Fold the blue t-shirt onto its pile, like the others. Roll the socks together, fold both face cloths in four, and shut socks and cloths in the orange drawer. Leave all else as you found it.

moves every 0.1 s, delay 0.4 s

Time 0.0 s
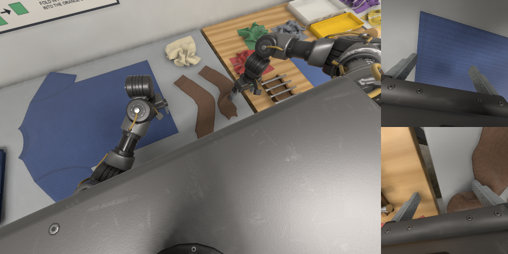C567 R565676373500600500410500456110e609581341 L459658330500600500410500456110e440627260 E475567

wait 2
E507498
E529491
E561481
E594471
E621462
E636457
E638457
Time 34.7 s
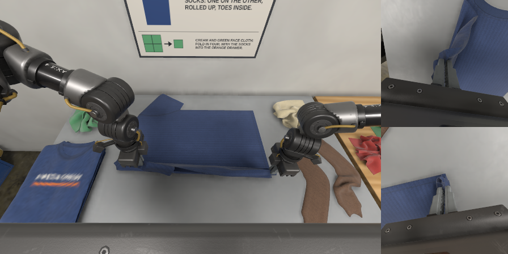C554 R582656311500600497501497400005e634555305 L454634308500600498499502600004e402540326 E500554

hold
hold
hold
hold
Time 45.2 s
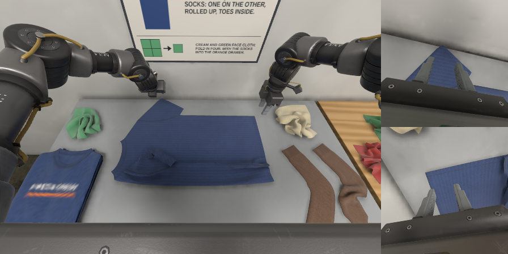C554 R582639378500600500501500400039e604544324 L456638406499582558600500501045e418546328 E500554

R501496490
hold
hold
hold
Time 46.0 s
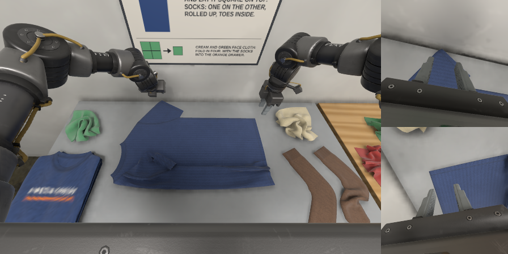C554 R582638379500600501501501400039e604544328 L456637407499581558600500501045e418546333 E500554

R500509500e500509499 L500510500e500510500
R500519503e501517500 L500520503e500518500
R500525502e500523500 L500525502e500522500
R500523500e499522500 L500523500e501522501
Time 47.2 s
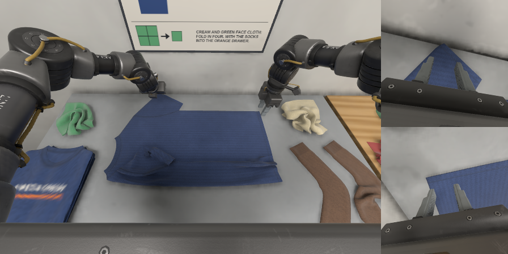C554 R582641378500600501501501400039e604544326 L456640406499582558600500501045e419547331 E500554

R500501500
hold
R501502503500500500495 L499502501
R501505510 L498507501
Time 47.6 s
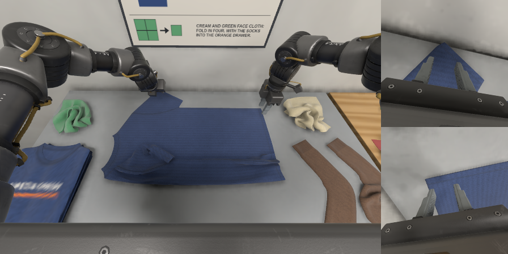C554 R582638378500600501501501400039e604543326 L456637406499582558600500501045e419546331 E500554

R501509515500500500491 L497512502
R501512514499500499500 L497515503
R501515510 L497515503e499515499
R501517506 L497514502
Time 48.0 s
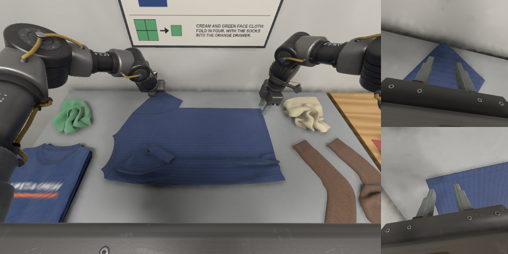C554 R582639379500600501501501400037e603544326 L456638407499582558600500501045e418546331 E500554

R500516503 L497511502500500500500
R500509501 L499507500
hold
hold
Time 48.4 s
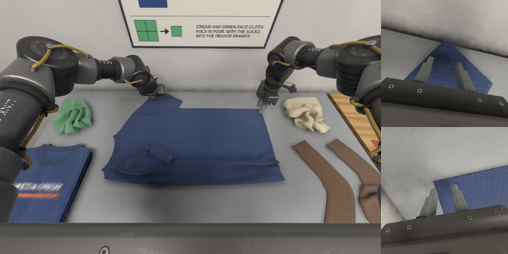C554 R583646385500600499501499400030e595550329 L455646407499582558600500501045e419553330 E500554

hold
hold
hold
R500500501
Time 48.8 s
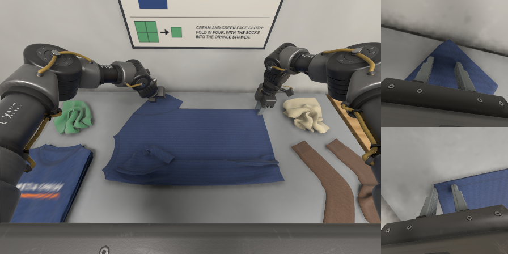C554 R583650385500600499501499400030e592553330 L454648408499582557600500501045e419556330 E500554

hold
R500500500
hold
hold
L500500500
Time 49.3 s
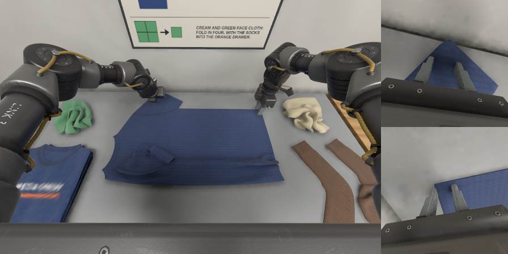C554 R583650386500600500501500400030e592553330 L454648408499582557600500501045e419556330 E500554

R500502500 L500501501
R500503500 L500502501
R500503500 L500502501
R500503500 L500502501500500500497
R500503500 L500502501
R500503500 L500502501
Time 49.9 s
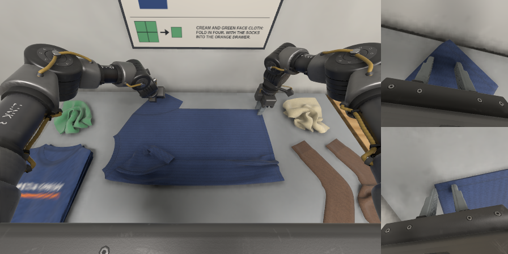C554 R583650386500600500501500400030e592554330 L454649408500582557600500501045e419556331 E500554

R500504500 L500503502
hold
hold
R500504500500500500496 L500503501499500500492
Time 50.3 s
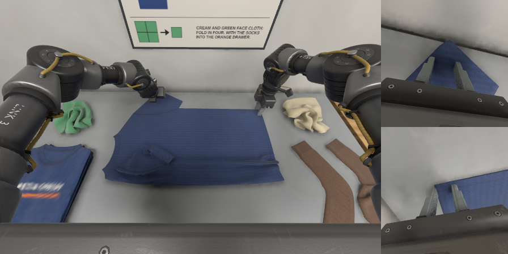C554 R583651386500600500501500400030e591555331 L454649409500582558600500501043e420557331 E500554

R500503499
R500504498500500501490 L500503501500500500492
R500504498
R500504498500500500496 L499504501500500500493
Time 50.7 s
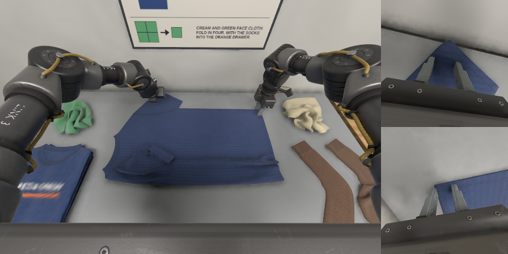C554 R583651386501600500501500400030e591555331 L454649409500582558600500501042e420557331 E500554

R500504497
R500504498500500500495 L499504501499499500492
R500504497
R500504497500500500494 L500504500499500500494
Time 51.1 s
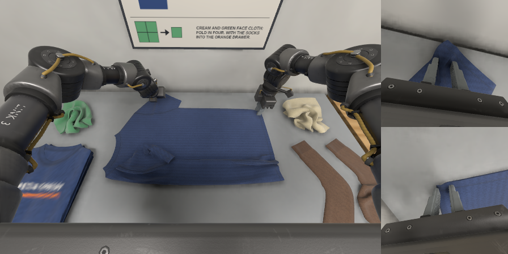C554 R583651385500600500501500400017e593554331 L455649410500582558600500500021e420557331 E500554

R500503497500500500494 L500504500500500500494
R500504496 L499504501
hold
hold
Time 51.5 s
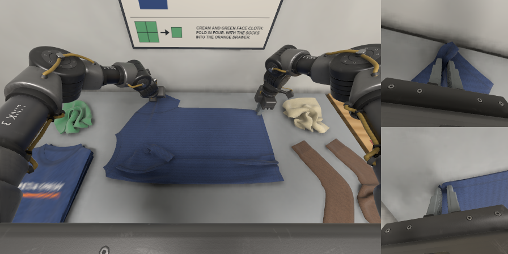C554 R583651384500600500501500400012e594554330 L454649410500582558600500501013e421557331 E500554

hold
R501503500
hold
hold
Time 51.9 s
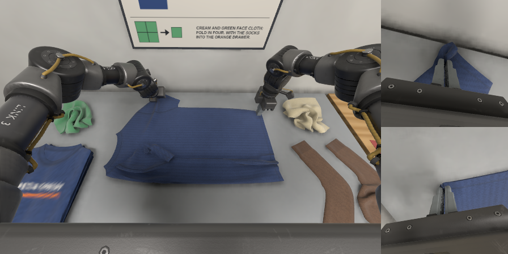C554 R583651383500600500501500400005e596553329 L455649410500581558600500501005e420557331 E500554

hold
Le494510498
Le489519496
Le488523495
Le491523495
Le492524494
Le493526493
Le494526492
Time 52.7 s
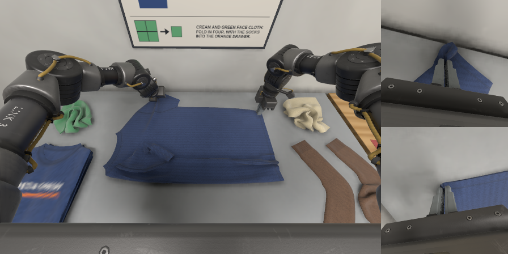C554 R583650383500600500501500400005e597553329 L454648410500581558600500501005e418560330 E500554

Le496526492
L500504501e497525491
Le500526491
Le501525491
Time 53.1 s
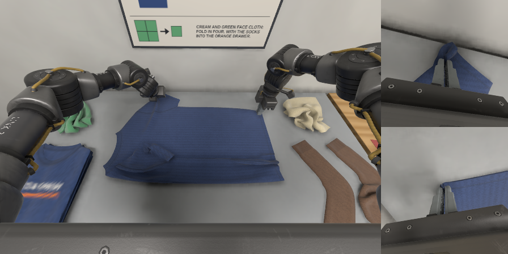C554 R583650383500600500501500400005e597553329 L455648410500582558600500501005e414570328 E500554

Le502525490
Le503525490
Le505525489
Le506524489
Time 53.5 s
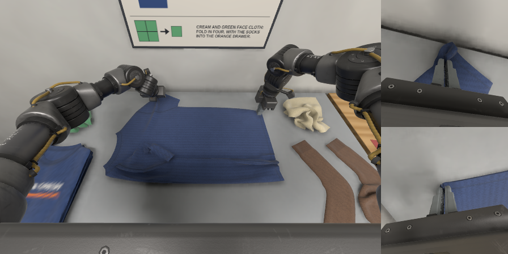C554 R583650383500600500501500400005e597553329 L455648410500582558600500501005e413580324 E500554

Le508523489
Le509523488
Le510523488
Le511522488
